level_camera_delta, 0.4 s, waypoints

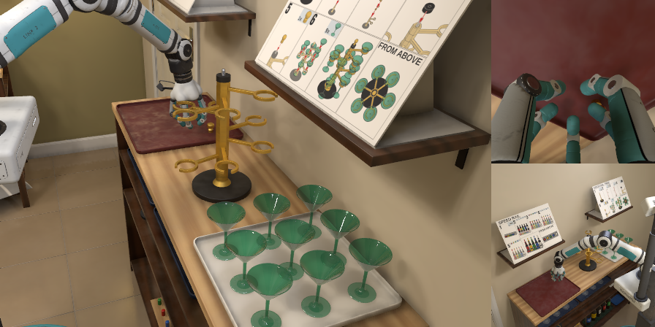R -158 670 1490, 15 99 5, 96 -16 21, 42, tips 0 -29 147, 27 -9 146, 17 23 146, -17 24 146, -28 -9 146. Base. Camera 1587, 2 49 87, 100 -4 0

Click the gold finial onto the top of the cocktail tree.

R558497527495479509499i500500500m500500500r500501500l499501500 B500500500
